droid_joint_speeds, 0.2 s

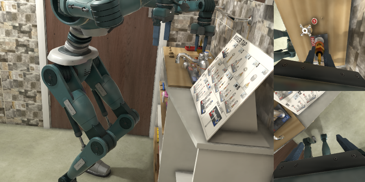R joints 91 37 -72 112 -82 107 -104, 397 -125 969, 0 0 -100, 0 -100 0, 110. L joints 79 47 -74 98 83 -98 139, 482 234 873, 1 0 -100, 100 0 1, 27. Torso joints 302. Base. Camera 751 -1168 1204, -36 85 -38, 91 41 7

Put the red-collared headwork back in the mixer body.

[0.00, 0.00, 0.00, 0.00, 0.00, 0.00, 0.00, 0.00, 0.00, 0.00, 0.00, 0.00, 0.00, 0.00, 0.02, 0.85, 0.000, 0.000, 0.000, 0.00]
